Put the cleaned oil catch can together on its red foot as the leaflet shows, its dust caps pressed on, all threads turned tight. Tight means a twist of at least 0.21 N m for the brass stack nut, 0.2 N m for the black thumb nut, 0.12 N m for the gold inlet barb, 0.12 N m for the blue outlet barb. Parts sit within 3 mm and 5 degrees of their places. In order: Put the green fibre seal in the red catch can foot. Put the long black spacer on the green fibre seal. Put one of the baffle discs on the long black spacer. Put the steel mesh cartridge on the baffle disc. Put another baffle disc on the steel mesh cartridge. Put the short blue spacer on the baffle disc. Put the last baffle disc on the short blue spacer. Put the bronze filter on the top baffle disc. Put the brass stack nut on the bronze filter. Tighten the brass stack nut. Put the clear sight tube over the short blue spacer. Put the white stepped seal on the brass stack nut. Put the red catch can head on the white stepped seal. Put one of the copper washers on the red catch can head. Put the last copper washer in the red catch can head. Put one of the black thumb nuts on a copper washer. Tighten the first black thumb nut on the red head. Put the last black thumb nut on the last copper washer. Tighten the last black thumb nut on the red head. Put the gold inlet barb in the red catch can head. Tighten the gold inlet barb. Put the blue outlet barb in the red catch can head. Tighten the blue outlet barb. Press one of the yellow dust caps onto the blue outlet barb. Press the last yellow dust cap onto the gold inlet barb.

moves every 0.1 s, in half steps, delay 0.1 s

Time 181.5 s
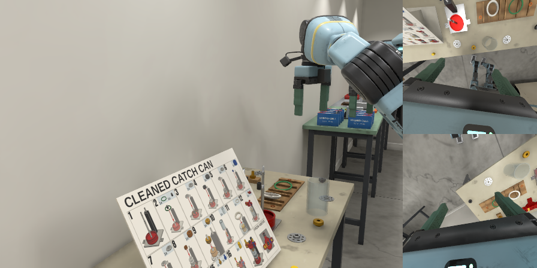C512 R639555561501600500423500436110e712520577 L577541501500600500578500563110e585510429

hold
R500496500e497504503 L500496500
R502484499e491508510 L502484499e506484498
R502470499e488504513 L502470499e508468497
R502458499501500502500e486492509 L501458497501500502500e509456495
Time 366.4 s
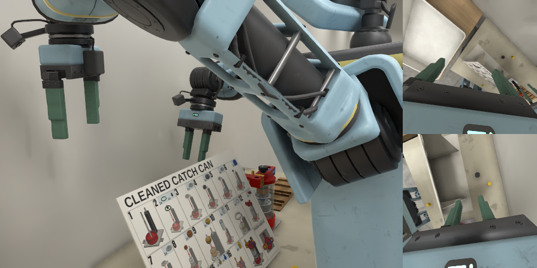C512 R491571474483594470415501552038e561522542 L449529390500600500511500599110e492482327

R444610462486466508500
R449614463486468505500
R449616463486468505500
R450614465487468504500
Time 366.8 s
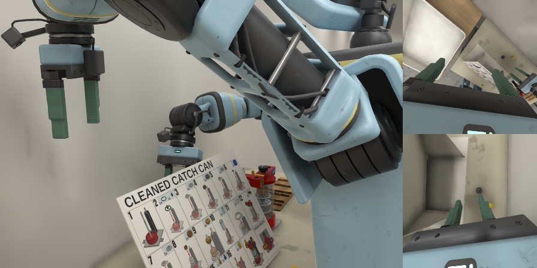C512 R480594466488589456404501529038e552539534 L450529390500600500511500599110e492482327

R456608468487470504500
R470588477491478503500
R483566488496488501500
R494536497
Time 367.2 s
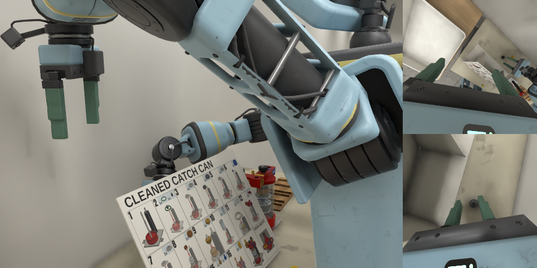C512 R472612460495585448401501511038e545554520 L449529390500600500511500599110e492482327

R500514500
hold
hold
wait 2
R499516501
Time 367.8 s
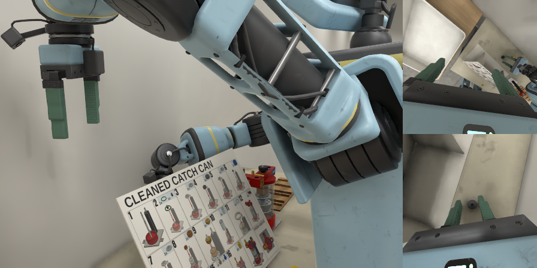C512 R471616459496585447400501509038e544556518 L450529390500600500511500599110e492482327

R499532501
R500540500
R500536500
R500530500
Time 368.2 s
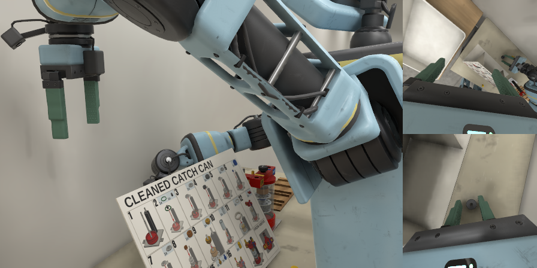C512 R471621460496585447400501509038e544559516 L450529390500600500511500599110e492482327

R500524500
R500514500
hold
hold
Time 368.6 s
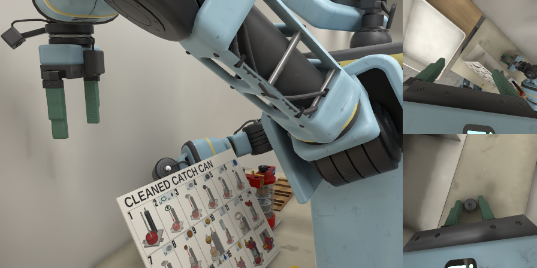C512 R471627460496585447400501509038e544561514 L450529390500600500512500599110e492482327

R500500500499500501482
hold
R500500500500500500500
R500500500
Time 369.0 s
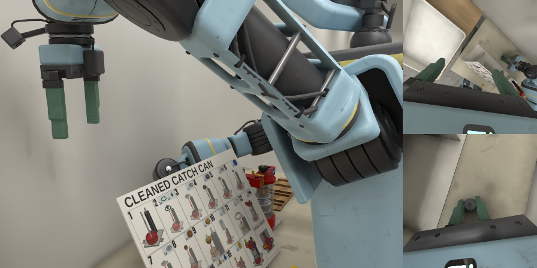C512 R471627460495585447400500509026e544562514 L450529390500600500511500599110e492482327

hold
R500500500500500500493
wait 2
R500476500500500500504
R503448503
R519426518500494500500
R543420534500488500500
